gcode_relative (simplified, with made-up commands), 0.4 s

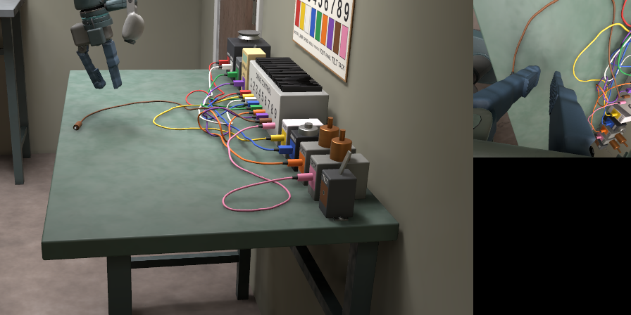R 513 67 97, 21 -11 -97, 85 -47 24, 22. Base. Camera 91 -1441 520, 41 83 -36, 90 -43 4

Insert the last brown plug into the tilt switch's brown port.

G91 G1 X0.4 Y0.2 Z-0.2
M100 (base) -17.4 -2.6 0.0
